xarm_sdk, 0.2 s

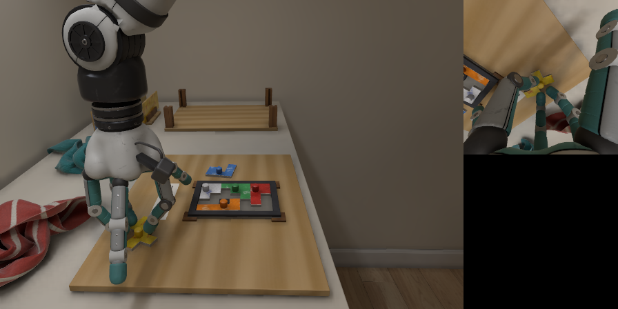R 699 10 42, 0 0 -100, 100 0 0, 20, tips 0 -18 146, 113 -37 129, 11 14 147, -10 15 147, -113 -37 129. Camera 475 367 322, 20 -89 -40, -98 -21 -2
arm.set_servo_cartesian([698.7, 9.8, 41.5, -179.9, 0.0, 90.2])
arm.set_gripper_position(107)
arm.move_thumb(0.0, -17.9, 146.4)
arm.move_index(112.7, -36.7, 129.2)
arm.move_middle(10.7, 14.5, 146.7)
arm.move_ring(-10.5, 14.5, 146.6)
arm.move_little(-112.6, -36.6, 129.3)

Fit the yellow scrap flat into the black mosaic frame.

arm.set_servo_cartesian([698.8, 9.6, 35.2, -179.9, 0.0, 90.2])
arm.set_gripper_position(84)
arm.move_thumb(0.0, -14.9, 146.4)
arm.move_index(112.8, -36.7, 129.0)
arm.move_middle(8.7, 12.0, 146.7)
arm.move_ring(-8.5, 12.0, 146.6)
arm.move_little(-112.7, -36.1, 129.9)
